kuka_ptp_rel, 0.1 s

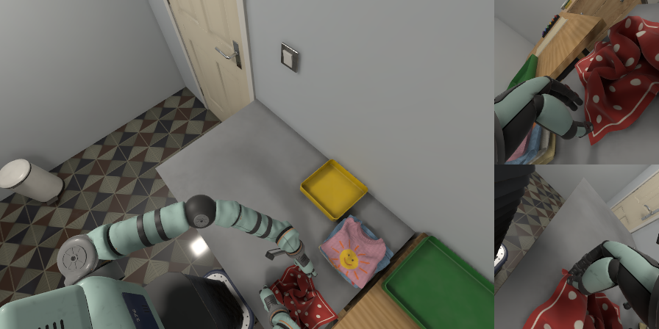R joints 25 51 -37 123 87 -75 -2, 355 -126 36, 0 2 -100, 22 97 2, 0, tips 12 37 103, 15 48 105, 4 46 104. L joints 103 6 -126 55 -2 28 96, 517 -135 38, 1 -5 -100, -11 99 -5, 31, tips 12 -18 104, 18 -61 106, 3 -61 106. Torso joints 253. Base. Camera 394 -127 983, 22 43 -88, 78 -61 -11

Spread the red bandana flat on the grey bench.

L: PTP_REL {A1 -0.83, A2 -0.38, A3 -0.03, A4 -0.86, A5 -0.13, A6 0.10, A7 -0.37}
L: GRIP(33.0)
